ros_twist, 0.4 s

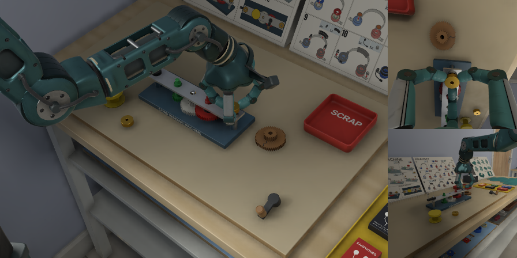R 368 -344 75, -1 0 -100, -52 86 0, 24, tips 0 -21 135, 17 10 135, -17 10 135. Base. Camera -441 -454 894, 67 16 -72, 13 -99 -9

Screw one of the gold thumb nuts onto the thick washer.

twist: {linear: {x: 0.000, y: 0.000, z: 0.000}, angular: {x: 0.01, y: -0.01, z: -1.80}}
gripper: {position: 0.006}
thumb: {thumb_x: 0.000, thumb_y: 0.015, thumb_z: -0.010}
index: {index_x: -0.018, index_y: -0.011, index_z: -0.013}
middle: {middle_x: 0.018, middle_y: -0.010, middle_z: -0.012}
cmd_vel: {linear: {x: 0.000, y: 0.000}, angular: {z: 0.000}}
